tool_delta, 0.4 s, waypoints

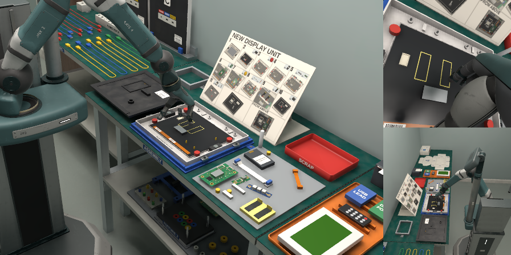R -15 830 1370, -26 97 -5, 94 26 20, 70, tips 15 -12 123, 16 101 125, 7 44 74. Base. Camera 900, 2 53 85, 100 -4 0

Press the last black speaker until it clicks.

R410546488499504517501t500500500i500504498m499500499 B500500500
